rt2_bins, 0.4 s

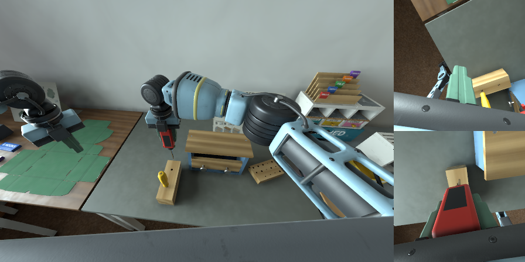R 488 92 1030, -1 -1 -100, -9 -100 1, 42. L 414 376 1077, 0 0 -100, 69 -72 0, 0. Base. Head -3 45. Camera 124 -4 1424, 71 -4 -70, -5 -100 0

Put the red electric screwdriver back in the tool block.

0 125 130 112 128 127 123 181 128 128 128 128 128 128 255 128 128 128 128 128
